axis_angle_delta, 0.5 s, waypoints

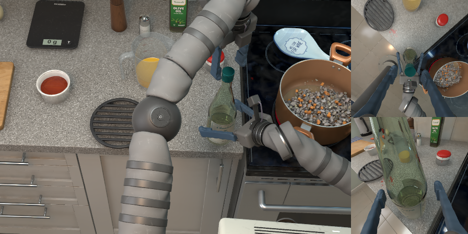R 638 40 83, 62 58 -52, 68 -73 0, 124. L 636 40 316, 0 0 -100, 58 -82 0, 62. Camera -270 186 1394, 57 -1 -82, 0 -100 2

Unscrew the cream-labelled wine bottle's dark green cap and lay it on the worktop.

right position: 0.2 0.1 -0.1; rotation: 0.07 -0.97 -0.22 0.1; gripper: 6.3
left position: 0.1 -0.1 -0.4; rotation: -0.88 -0.48 -0.01 0.1
